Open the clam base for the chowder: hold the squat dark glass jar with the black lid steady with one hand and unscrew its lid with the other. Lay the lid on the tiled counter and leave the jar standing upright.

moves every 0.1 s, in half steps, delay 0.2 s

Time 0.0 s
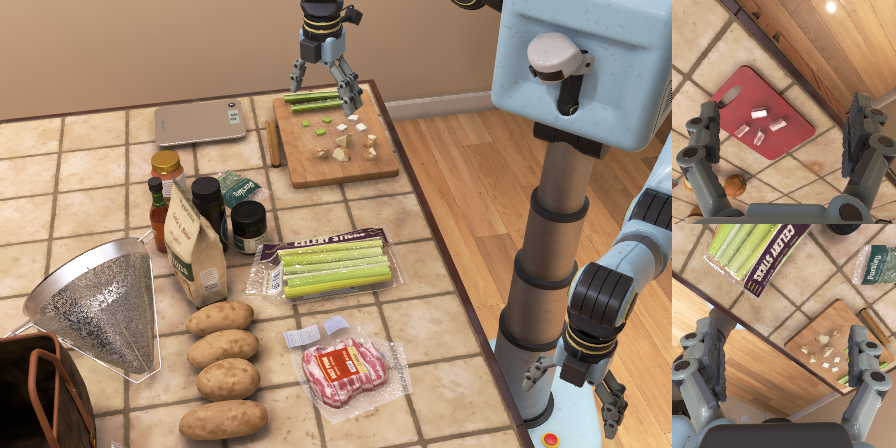C541 R492700570499600500417499556104e505604638 L580739427500600500583500444104e623709490

hold
R501494502 L500494500
R501480502e500482500 L500480500e500482500
R500462500e502462499 L501462502e500464500
R500450500e502452499 L501448502e500454500
R503448500e504452502 L501448502e499454498
R501454502e503456500 L500452500e499456498
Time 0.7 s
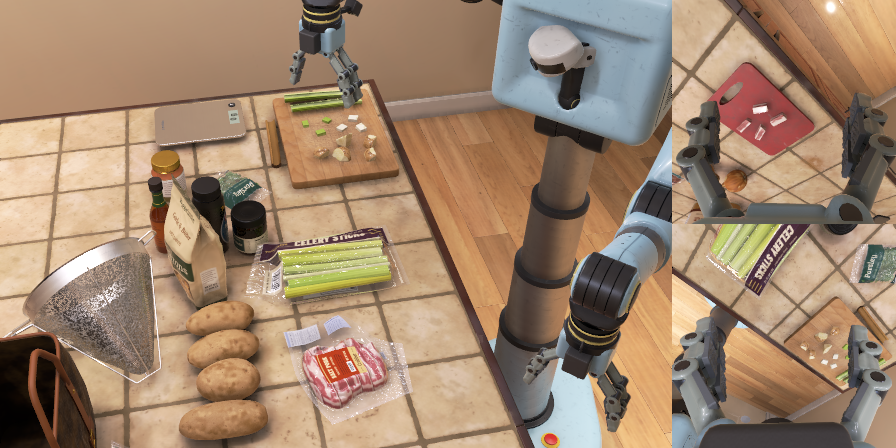C541 R492695570499600500417499556104e506600638 L580733427500600500583500444104e623705490

R500464500e499460498 L500462500e500460500
R500478500e492470496 L500478500e502468503
hold
hold
hold
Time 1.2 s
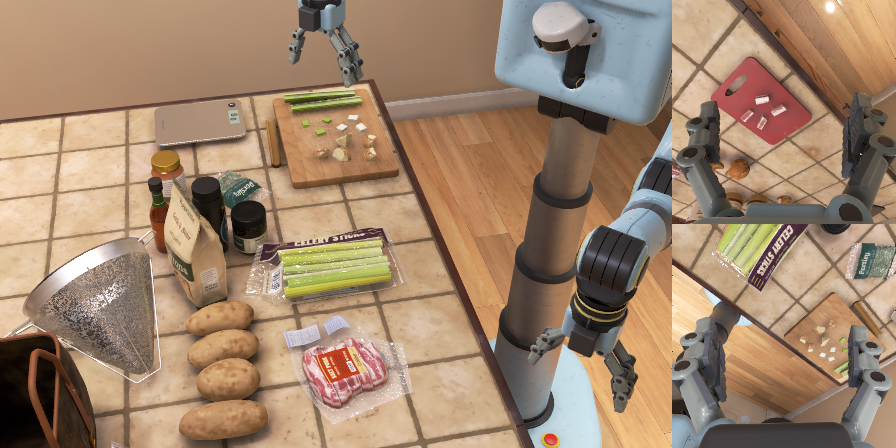C541 R492685570499600500417499556104e506589638 L580724427499600500583500444104e623694490

hold
hold
R500498500
R496498501
R488498501498502501500
R478496501495502504500
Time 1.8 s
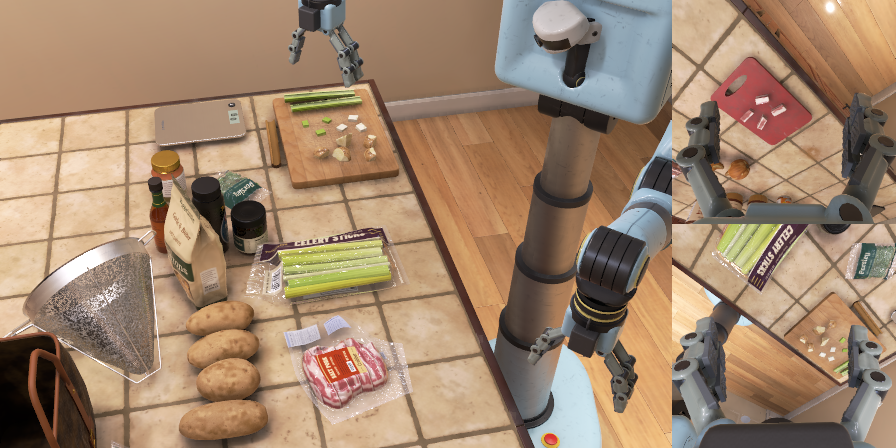C541 R492685570499600500417499556104e505589638 L580724427500600500583500444104e623694490

R468496501494504505500
R460496503492506506500
R451498504492508506500
R443500507490508507500
R437504509490512507500
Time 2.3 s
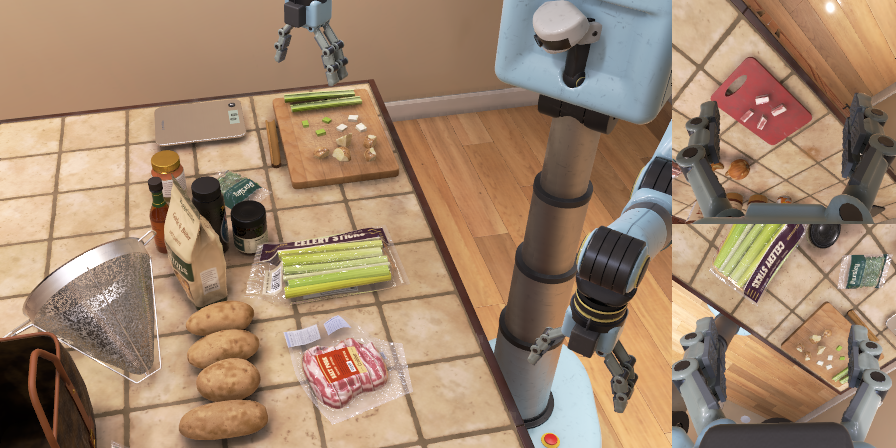C541 R484685570496600495419500559104e502596644 L580724427499600500583500444104e623693490

R431506511489514508500
R427512512489518508500
R425522516489522508500
R424532519492524509500
R426540518492526506500
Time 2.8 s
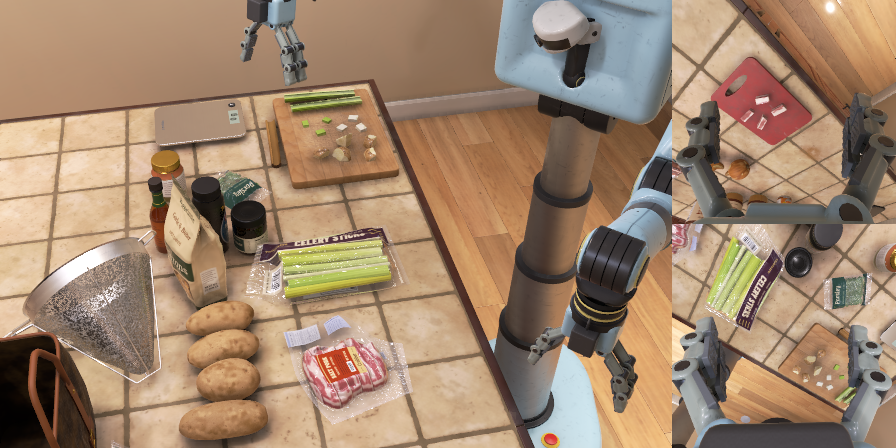C541 R466687573489598486428502569104e494617656 L580724427499600500583500444104e623693490

R432548519494528505500e485614506
R440560517497530502500e493626500
R450568513497532500500e499632488
R462576509499532498500
R472584503501532494500
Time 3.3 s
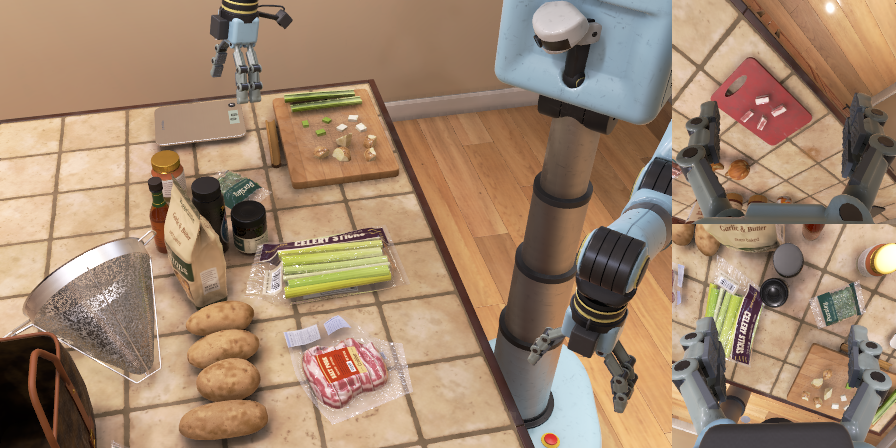C541 R448700578483597483447506585104e490650660 L580724427499600500583500444104e623694490

R485584496502532493500
R499584488504530492500
R508580484506526491500
R516576478507522490500
R524570475507520490500
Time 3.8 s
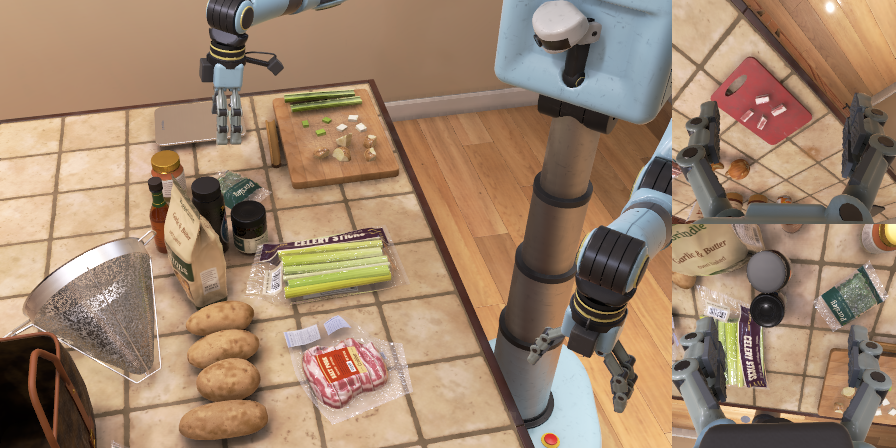C541 R443723577486598489474507596104e492681651 L580724427500600500583500444104e623693490

R530562473507518490500
R531554475507516490500
R531544475507512490500
R528534477506510491500
R523524480504506495500
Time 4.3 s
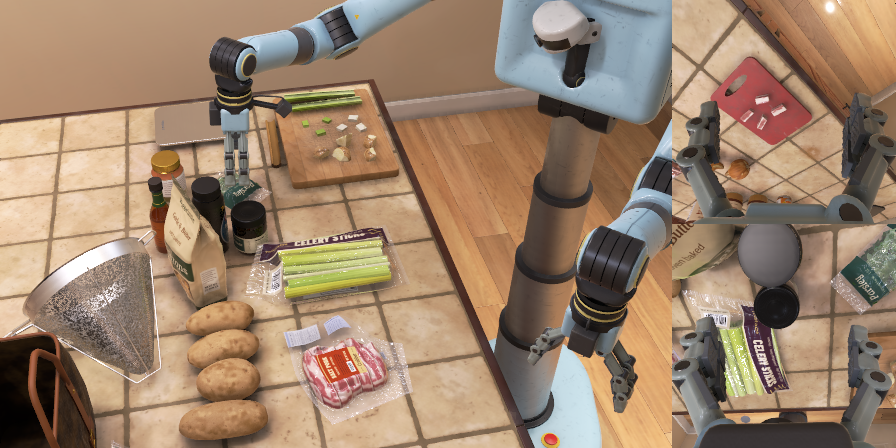C541 R450740570496600497491503600104e499701635 L580724427500600500583500444104e623693490

R516516488503504498500
R511508494
hold
hold
R498502501
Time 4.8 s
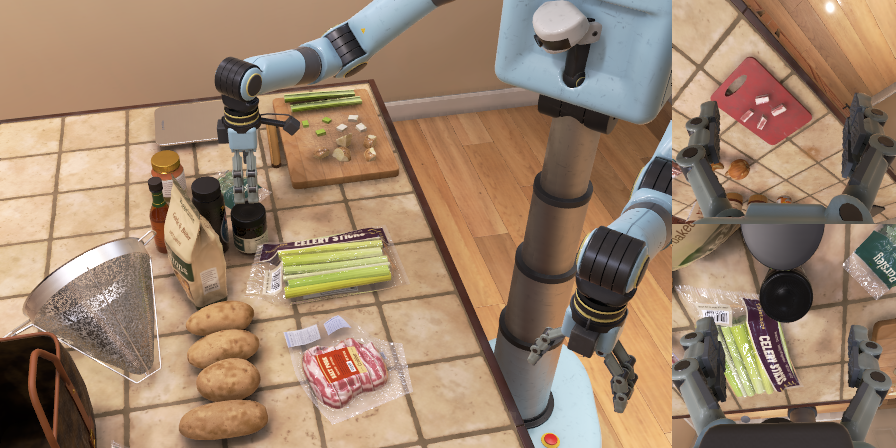C541 R455745566499600500495500600104e503707627 L580724427500600500583500444104e623693490

R497518502
R495536504
R494552505
R494560505
R495560504500500500500
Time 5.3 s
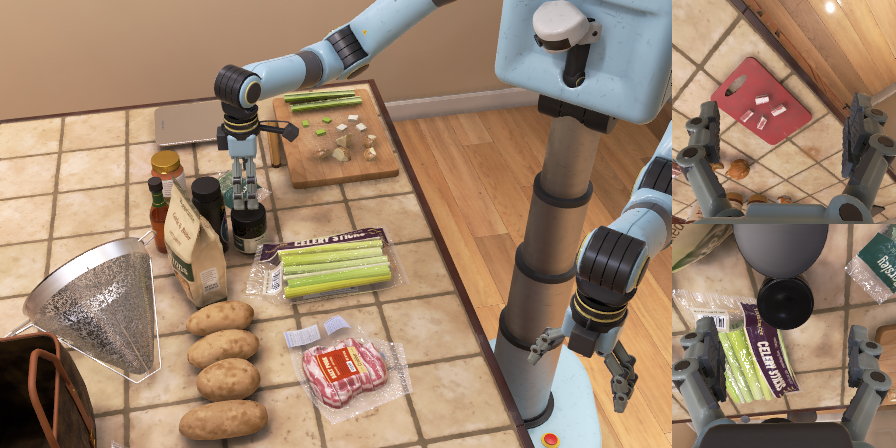C541 R454750567500600500495500600104e504708627 L580724427500600500583500444104e623693490

R497552502
R498540501
R500528500
R501514502
hold
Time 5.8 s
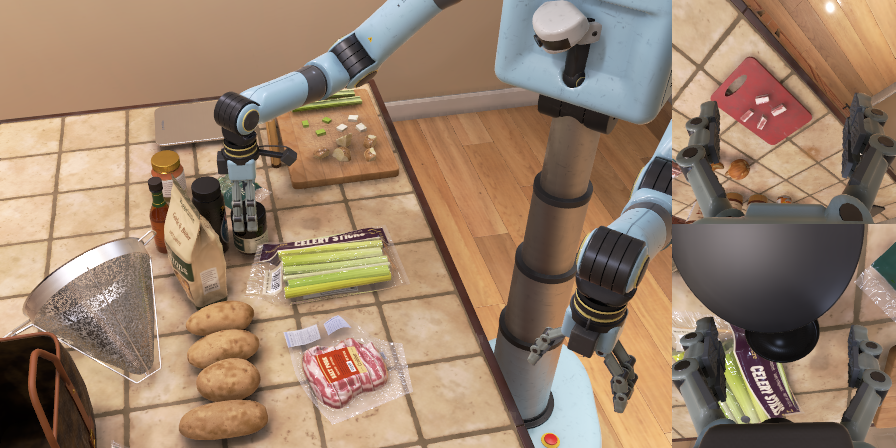C541 R453764567500600500495500600104e507712625 L580724427500600500583500444104e623693490

hold
R500498500500500500460
R500500500500500500460
R502500499500500500460
R502500499500500500460
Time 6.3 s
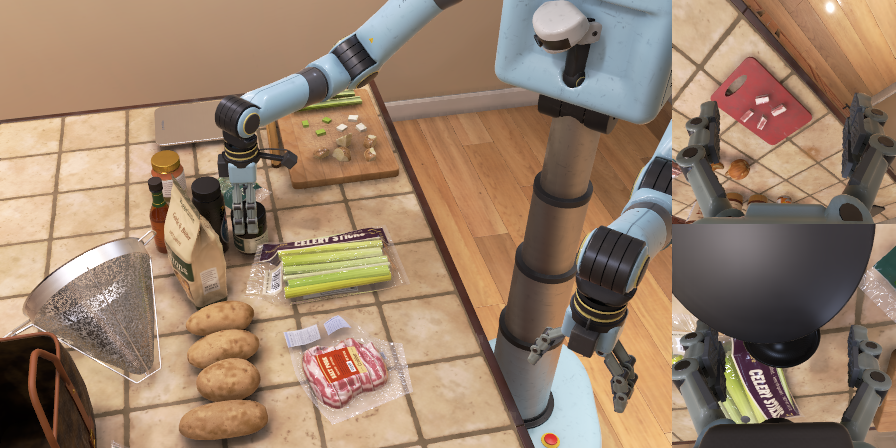C541 R453765567500600500495500600101e508712625 L580724427500600500583500444104e623693490

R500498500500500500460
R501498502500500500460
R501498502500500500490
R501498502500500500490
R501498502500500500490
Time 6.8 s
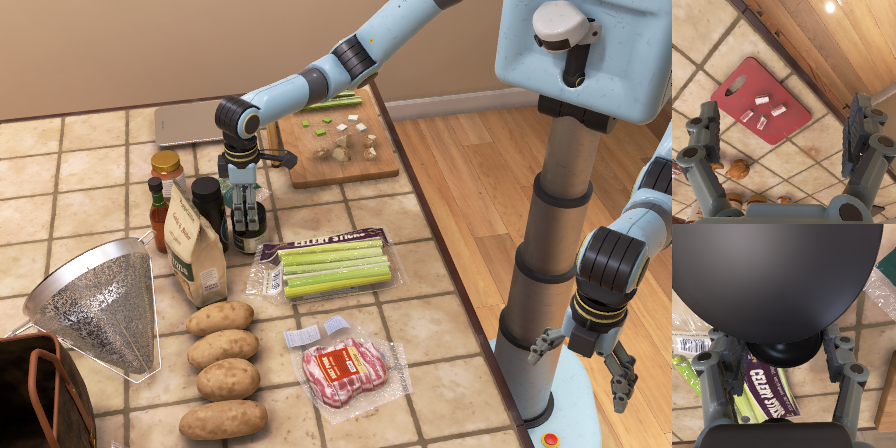C541 R453765567500600500495500600068e508712625 L580724427500600500583500444104e623693490

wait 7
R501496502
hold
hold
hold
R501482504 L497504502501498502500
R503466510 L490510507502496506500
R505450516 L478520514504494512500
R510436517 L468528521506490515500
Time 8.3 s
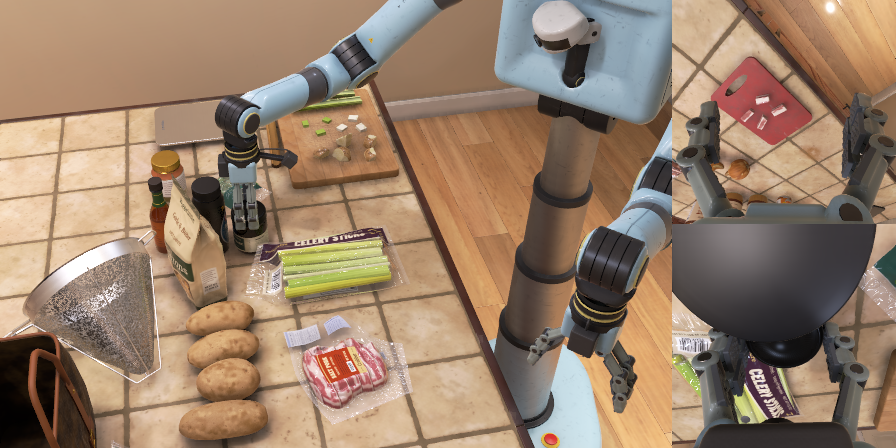C541 R453764567500600500495500600068e508712625 L580724427499600500583501444104e623693490

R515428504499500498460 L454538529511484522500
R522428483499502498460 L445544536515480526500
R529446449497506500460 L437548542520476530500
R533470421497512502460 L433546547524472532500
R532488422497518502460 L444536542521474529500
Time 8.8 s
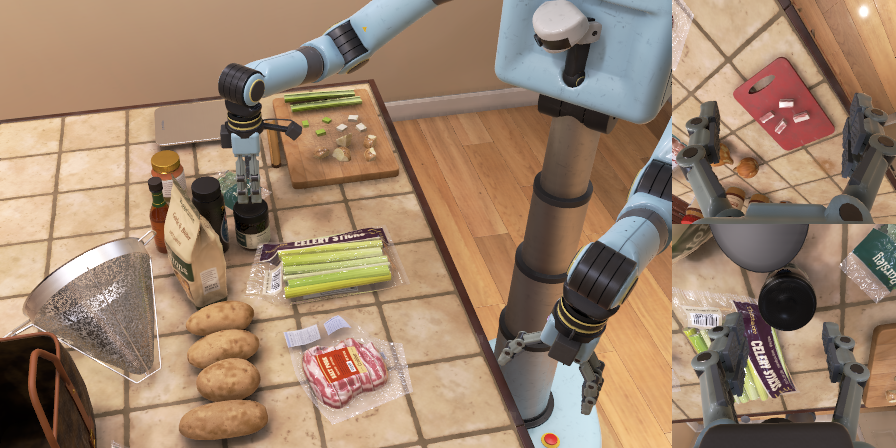C541 R456748569499600499495501600065e504707631 L570733434483598507587518455104e624698493

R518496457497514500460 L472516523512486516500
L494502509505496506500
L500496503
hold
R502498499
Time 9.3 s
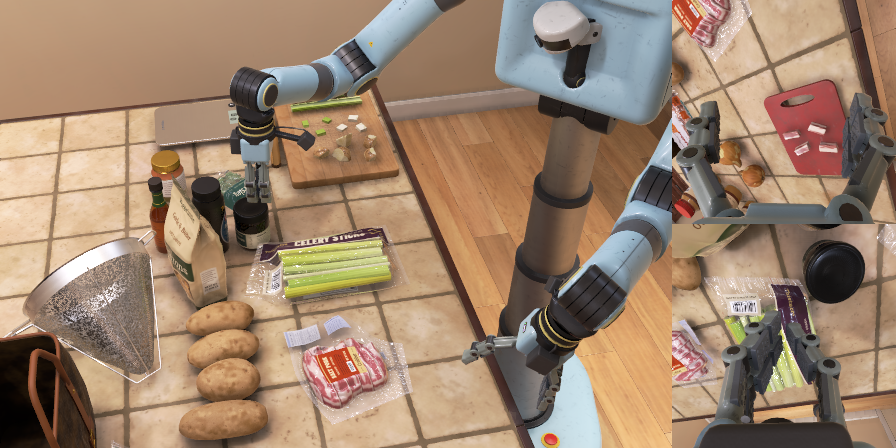C541 R462744555498600497506503600000e507712618 L559740441464592516588540474104e625703497

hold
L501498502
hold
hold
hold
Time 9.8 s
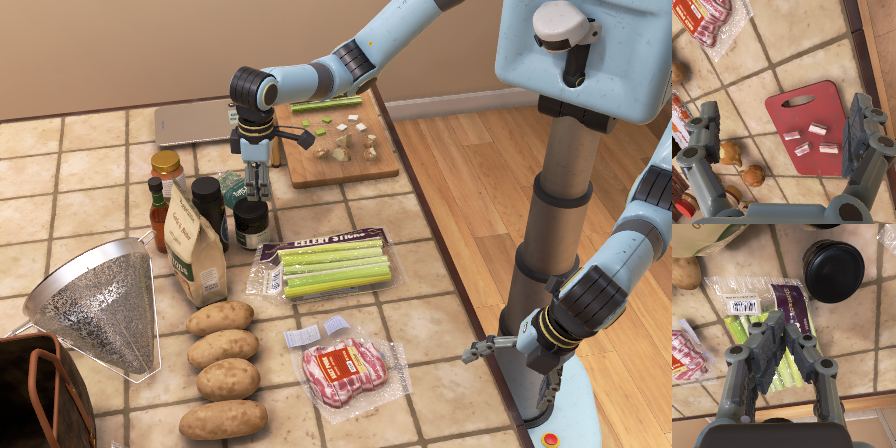C541 R462744555498600497505503600000e507712618 L559740441463592516588540474104e625702496

R496502511503498498540
R491504524508498497540
R487506532506496498540
R483508538502494499540
R481510544500494500540
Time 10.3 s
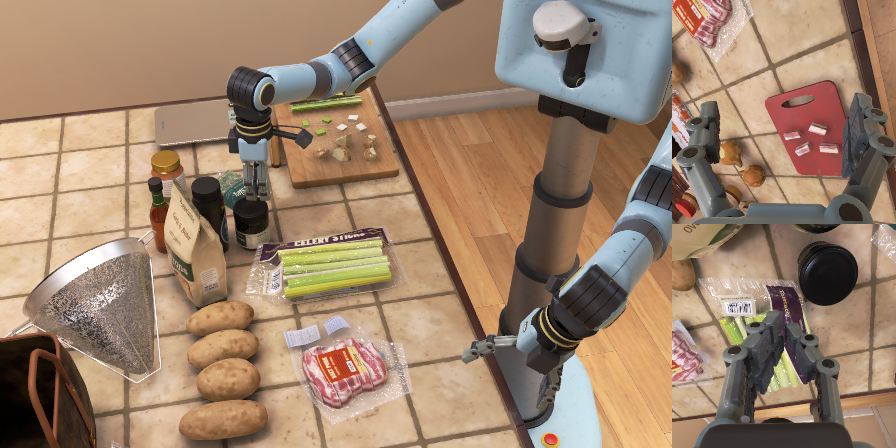C541 R461744557500600499505501600007e506711619 L559740442463592516588540474104e625703497

R479514546500494500540
R483520540500492500540
R485526531500492500540
R492528519498494501527
R497530510
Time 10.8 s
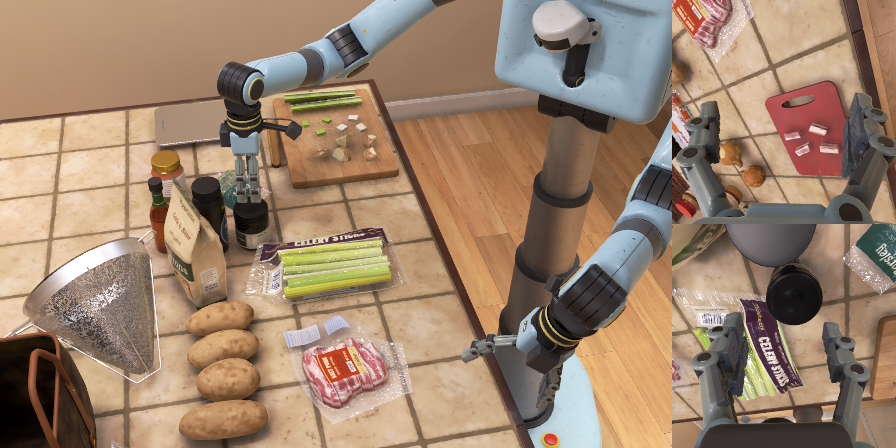C541 R455748568500600500498500600077e504708629 L559740442463592516588540474104e625703497

R500536503501498502500
R500542500
R502542499500500500500
R500538500
R501530502
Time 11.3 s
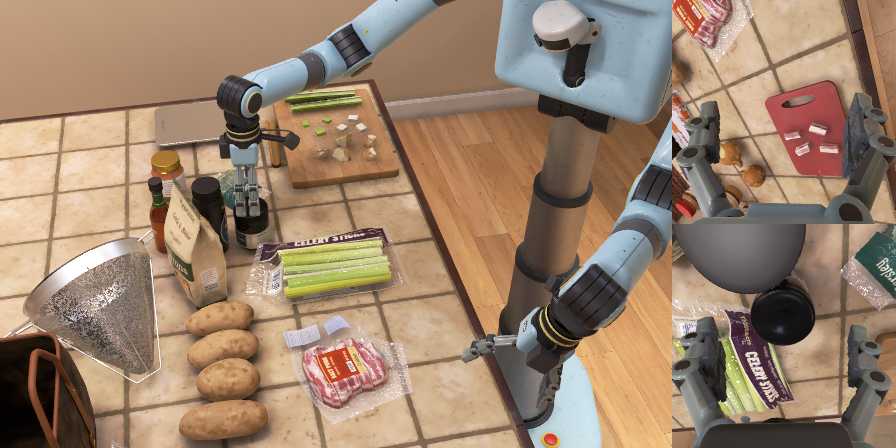C541 R454758570500600500495500600104e506709630 L559740442463592516588540474104e625703497

R501522502
R500512500
hold
hold
R501498502500500500460
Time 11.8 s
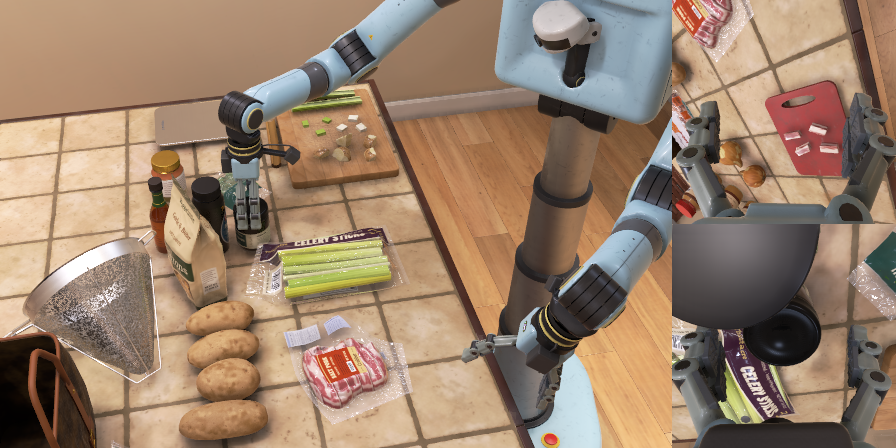C541 R454765571500600500495500600104e508712629 L559740442463592516588540474104e625703497

R501498502500500500460
R500498500500500500460
R500498500500500500460
R502500499500500500460
R501500502500500500460
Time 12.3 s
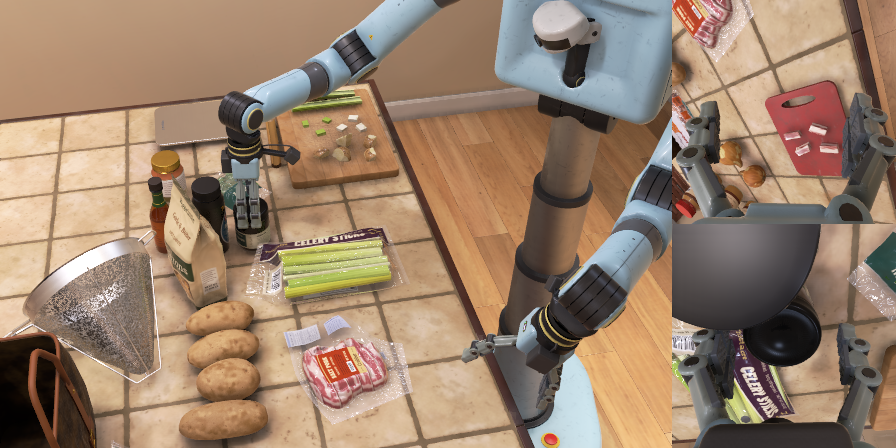C541 R454765571500600500495500600083e508712629 L559740442463592516588540474104e625703497

R501500502500500500490
R501500502500500500490
R501500502500500500490
hold
hold
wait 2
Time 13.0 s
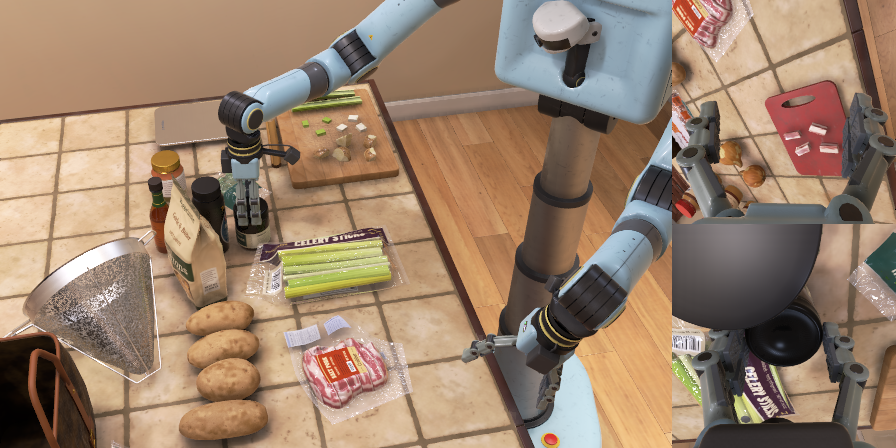C541 R454765570500600500495500600068e508712629 L559740442463592516588540474104e625703497

R502486503 L498500504501498502500
R502468506 L492504509504496505500
R502446506 L482508516509492508500
R505432506 L475512523514486512500
R510424490 L467514529519480516500
R519424468 L462514536524478519500
R526444438498506501500 L460514537527476520500
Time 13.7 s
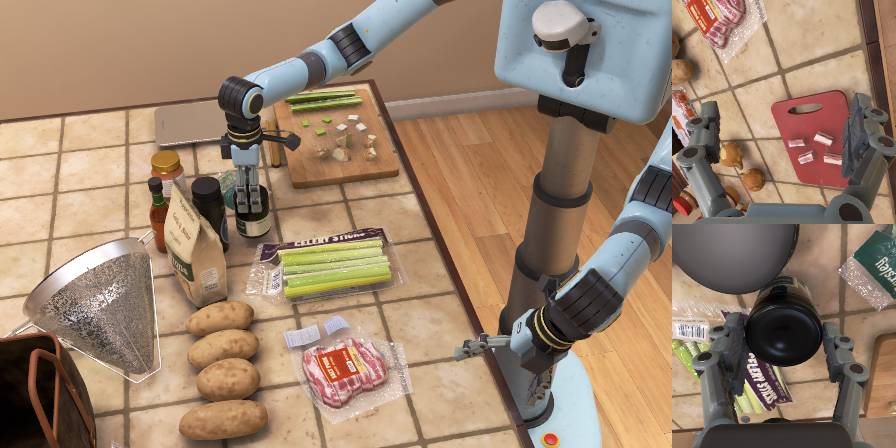C541 R455756572500600500495500600068e505708633 L555742445457588519587546482104e626704498

R532468416497514502500 L459514535530474520500
R536484404494524502500 L461510534533472521500
R536490404492534503500 L465506533534472519500
R535492407492542503500 L469504533533474518500
R535494407491546502500 L471502531535474517500
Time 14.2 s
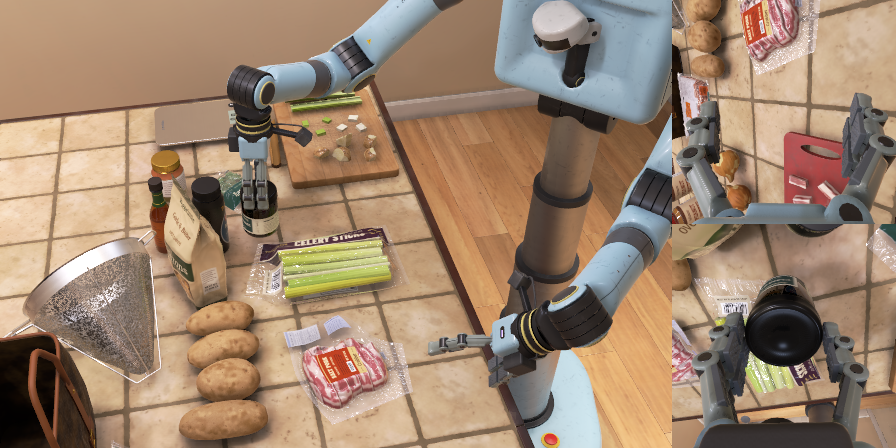C541 R461744555498600498505502600068e507712617 L544745454438573528578561515104e627709502

R536494404493548500500 L473500527536476515500
R536492404494548499500 L475498523535476514500
R537492403498548497500 L478498521535476514500
R543492403501548494500 L480498520535476514500
R550490406502548493500 L482496519537476513500
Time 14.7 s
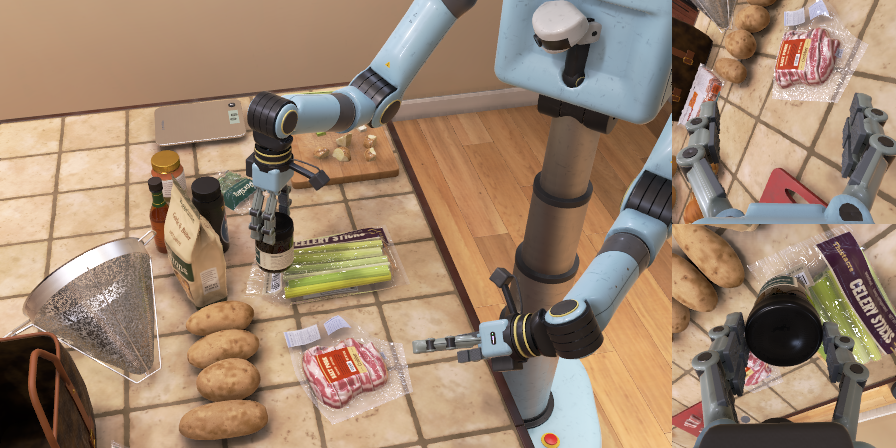C541 R470744530496600495546507589068e518715592 L536746461422553532561560552104e629713507

R555488409502548493500 L485496516538478511500
R558488414502548496500 L488496514538478511500
R562490416500548497500 L490496510538478511500
R565490419499548498500 L492498509538478511500
R566488421499546498500 L492498506538480511500
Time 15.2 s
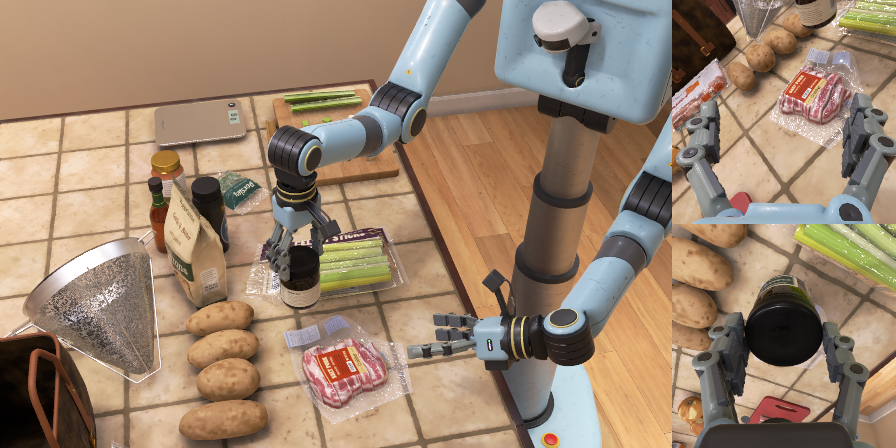C541 R483742505499600500580501560068e528707568 L531746466410533529541542581104e631718513

R564488422499546498500 L495498504537482510500
R561490427499548498500 L497498502535482507500
R555490434499548498500 L498500501529484506500
R550490443497548500500 L500500503524488505500
R541492452497542500500 L501500502515492504500
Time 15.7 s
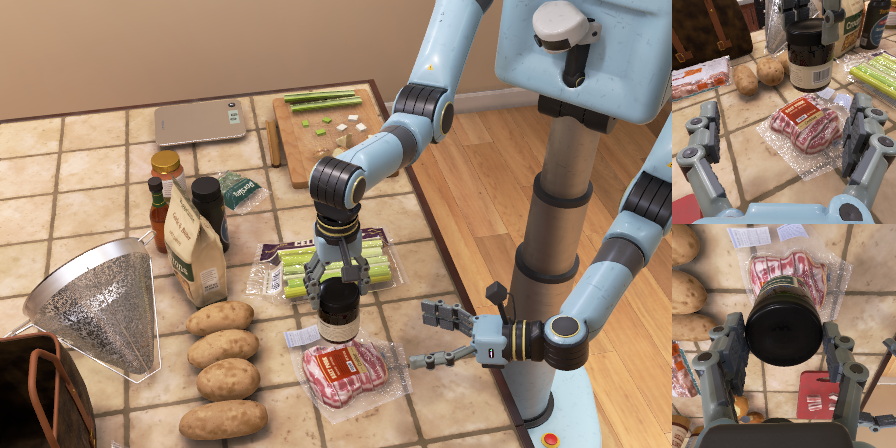C541 R500741484500600501598500520068e537697553 L529745467403516520523513597104e633721517

R535494459499534498500 L501500502510496503500
R528492467499522498500
R521492474498512501500
R512494486
R505496496
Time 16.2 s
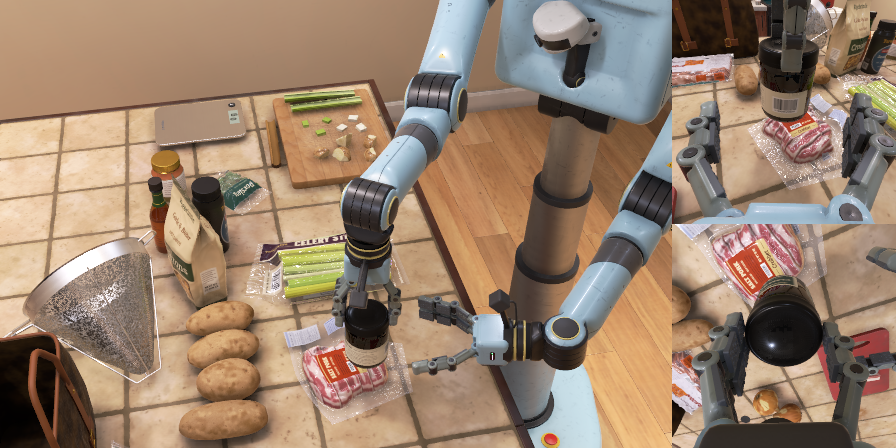C541 R511740471500600501599500486068e541686545 L529746467402511516516500599104e633722519

hold
hold
hold
hold
L501498502
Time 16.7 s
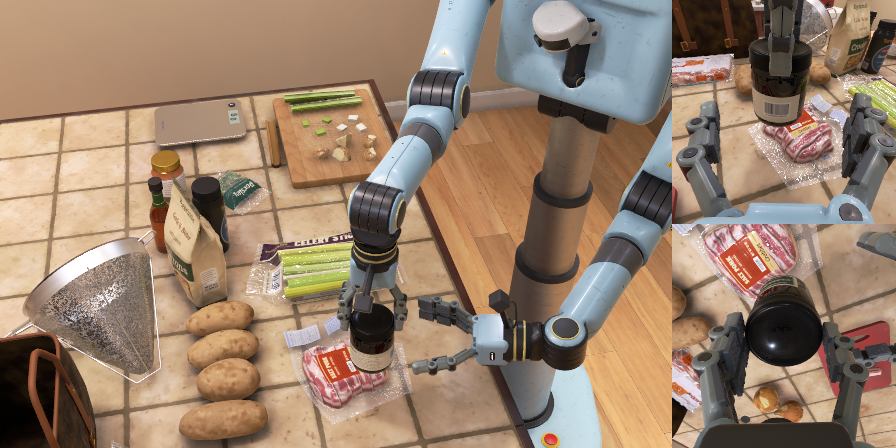C541 R512739470499600500599500484068e542685544 L529746467402511516516500599104e633722519

hold
L501498502
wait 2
L482506503
L461514504
R500496500 L444516505
L436518505
L439514505
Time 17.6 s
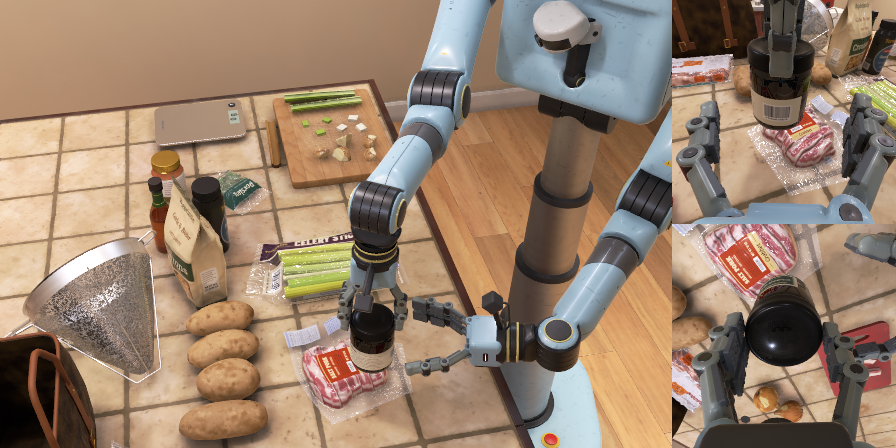C541 R512739470499600500599501484068e542685544 L525747467402511516516500599104e630720518

L449508505
L461504504500500500500
L474502505e458428454
L487500502e475452473
Le491482492
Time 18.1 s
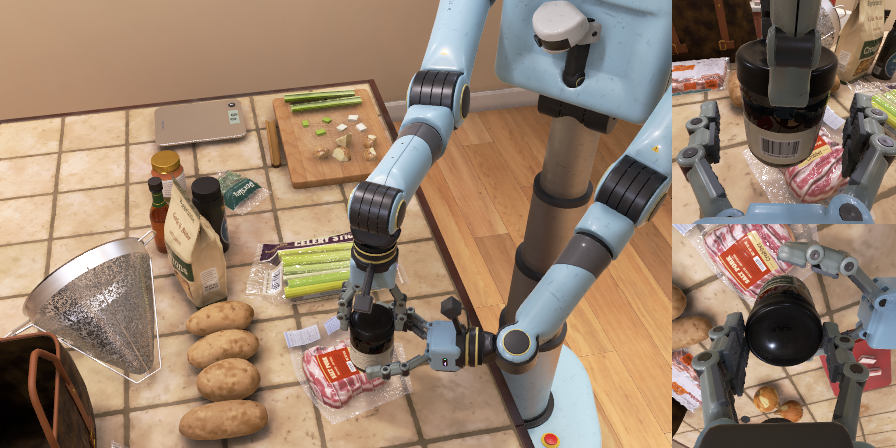C541 R512739469499600500599501484068e542684544 L510750468402510516516500599104e616705507

L501500502
L501498502500500500460
L500498503500500500460
L500498503500500500460
L501498502500500500460
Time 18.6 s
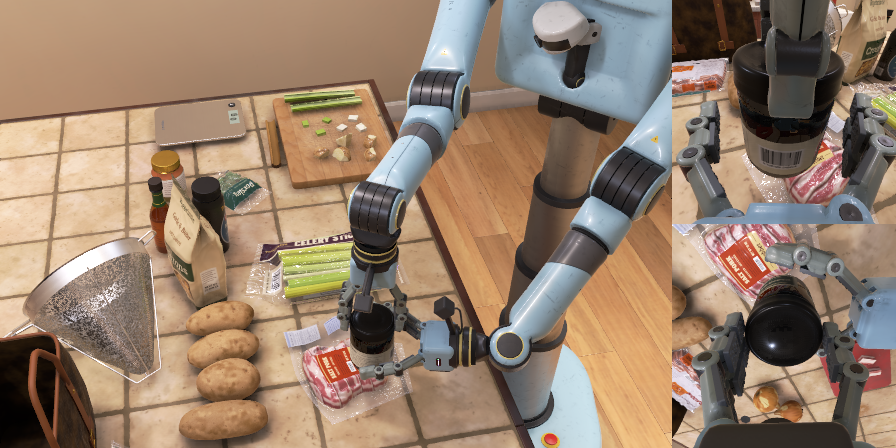C541 R512739469499600500599501484068e542685544 L509751469402510516516500599103e613699503

L503498500500500500460
L503498500500500500460
L501500502499500498490
L501500502500500500490e500496500
L501498502500500500490
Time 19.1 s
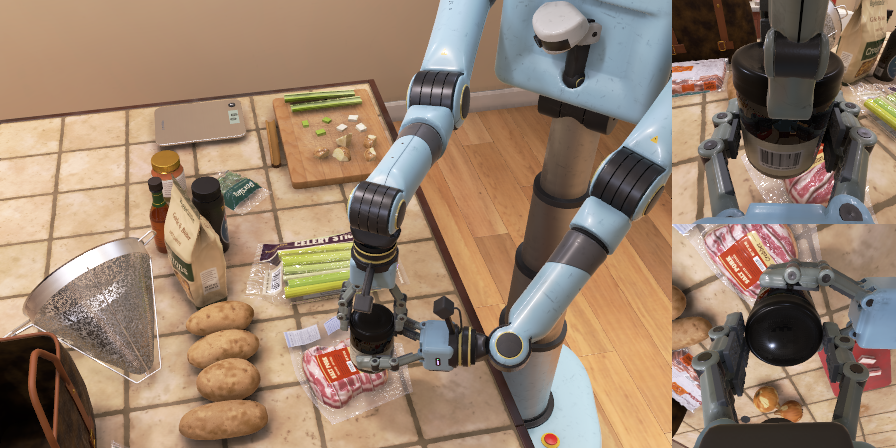C541 R512739469500600500599500484068e542685544 L509751469402510516516500599070e613699504

R501494502500500500500
hold
hold
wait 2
R501496502500480500500
R501496502500456500500
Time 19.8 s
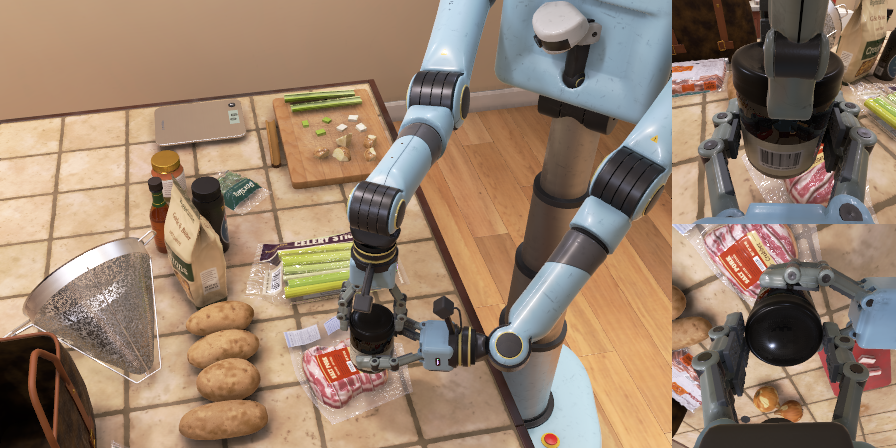C541 R512739469500600500599500484068e542685544 L508751469402511516516500599070e613699503

R502496503500424500500
R504494502500398500500
R504494502502386499500
R504494502503384500500
R502496503500386500500
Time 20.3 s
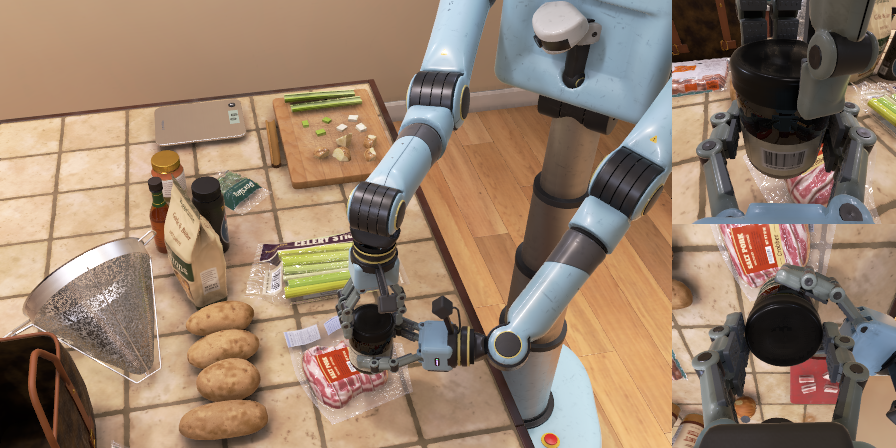C541 R512740469499600500595501531068e542685544 L508751469402511515515501599069e613699504

R501498504500388500500
R500498503501388502500
R501496502501388502500
R501498502501390502500
R501498502501396502500
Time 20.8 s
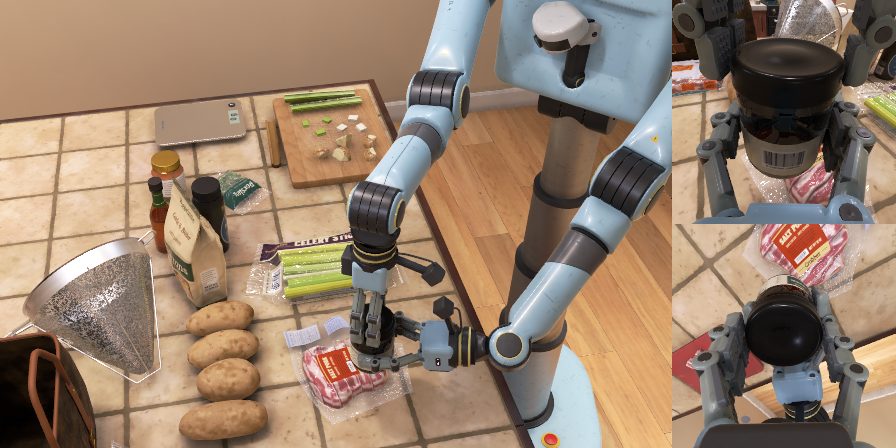C541 R512739469500600500520500598068e541684544 L509751469402511516516500599068e613699503

R501490504500434500500
R502486503500476500500
R501490502
hold
hold
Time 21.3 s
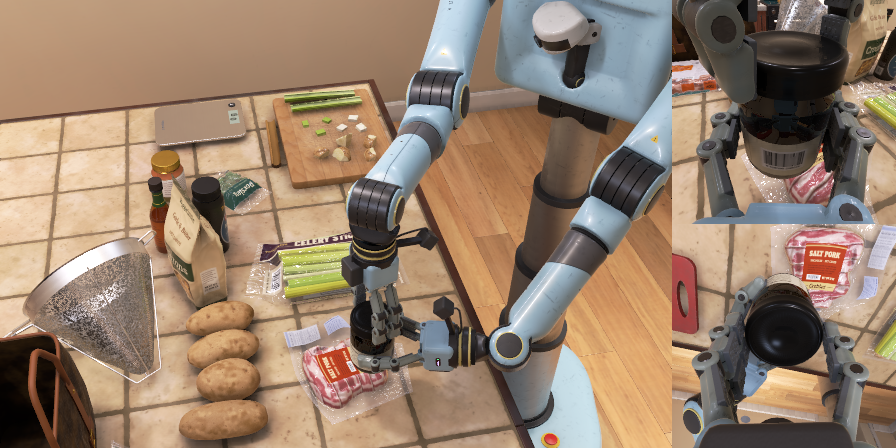C541 R512738470500600500452500588068e541684544 L509751469402511516516500599068e613699503

hold
R498480507
R492462516498500501500
R476462538497502502500
R461476559494506505500 L501498502
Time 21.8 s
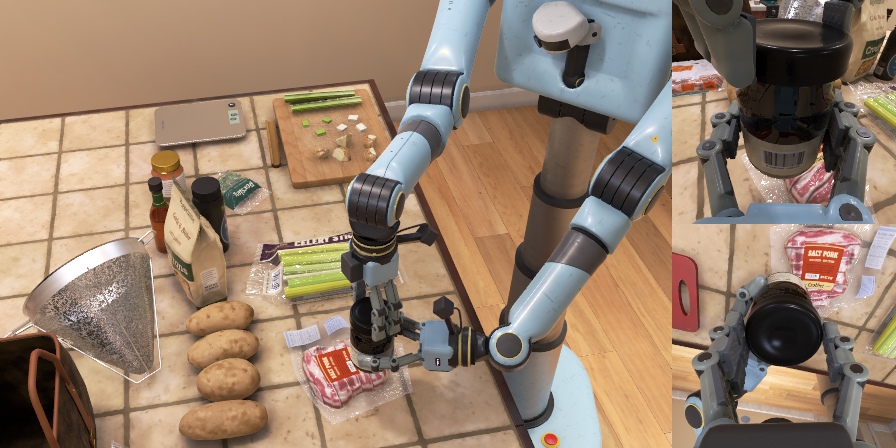C541 R512734470500600500452500588068e541684544 L508751469402511516516500599068e613699503

R448488578491526504500
R442498590488548504500
R449514595484564502500
R464530596484574502500
R496554585494578495500
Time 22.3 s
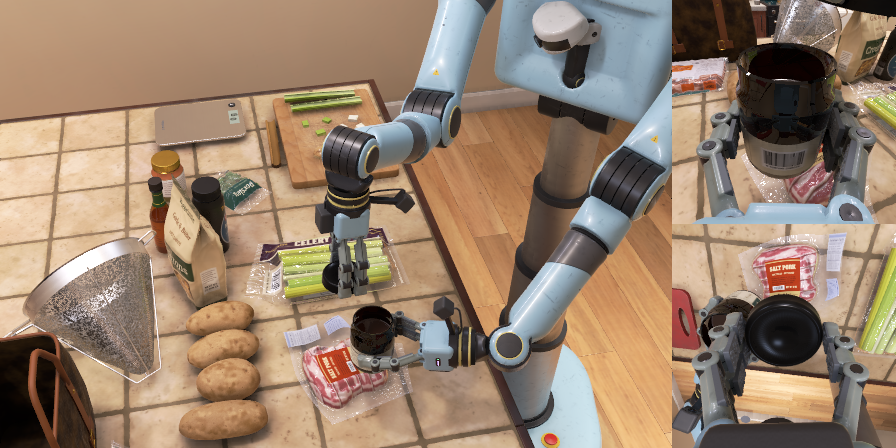C541 R500730488495599490475508596068e540701555 L509751469402511516516500599068e613699503

R527574570500578487500
R543586558505580484500
R549588553508580484500
R551588552508578484500
R549588549506578485500
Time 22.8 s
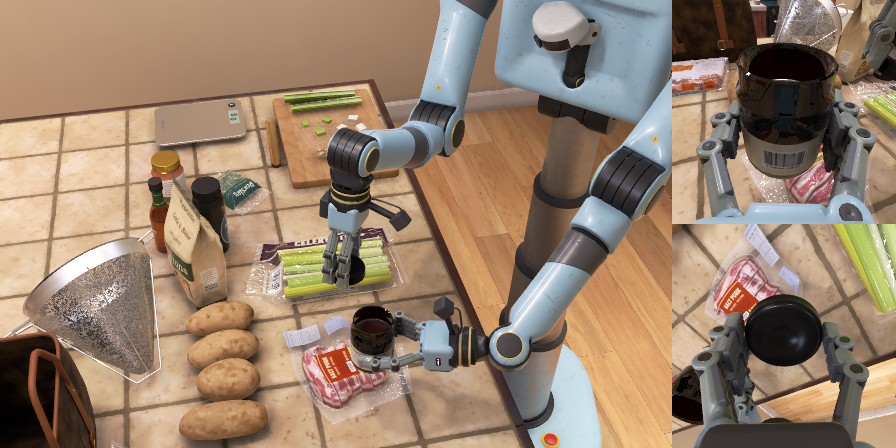C541 R503748507495600492545510589068e546719573 L509751469402511516516500599068e613699503

R540586540503578488500
R530586530502578489500
R518580517501570492500
R509570508502558496500
R504558505502536499500
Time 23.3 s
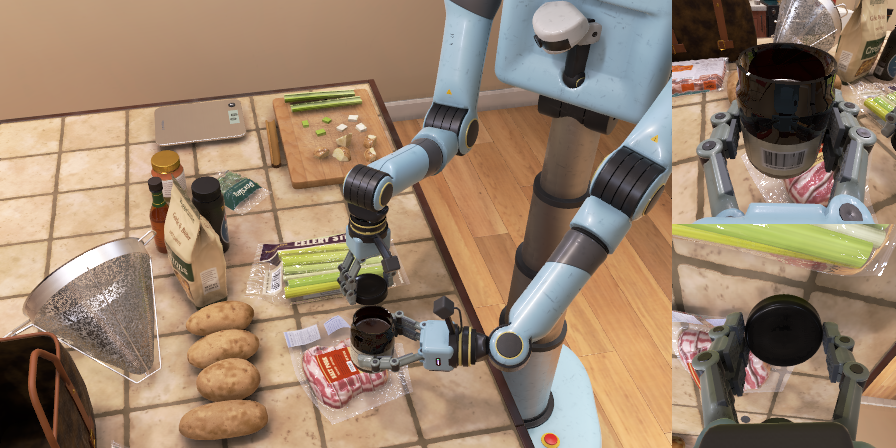C541 R513771517503600498593498537068e555727584 L509751469402511516516500599068e613699503

R501548502
R500534500500504503500
R500522500
R501510502
hold
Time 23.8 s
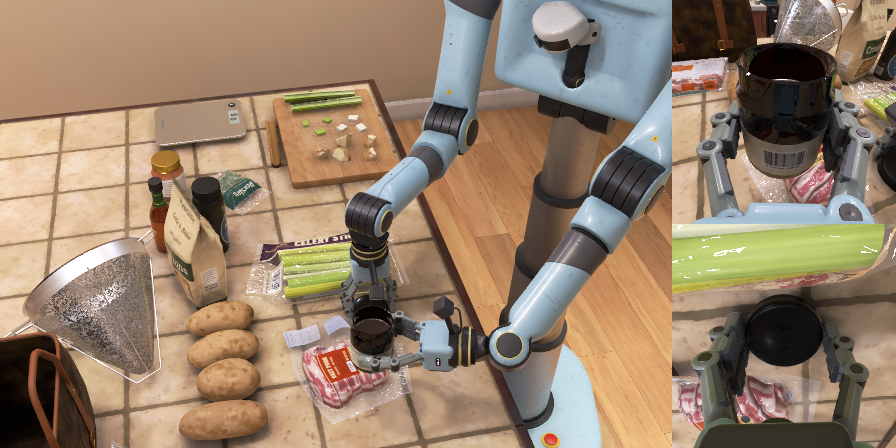C541 R514785518503600498599498515068e555728586 L509751469402511516516500599068e613699503

hold
R501504502500498497518
R501502502
R501500502
R500492500
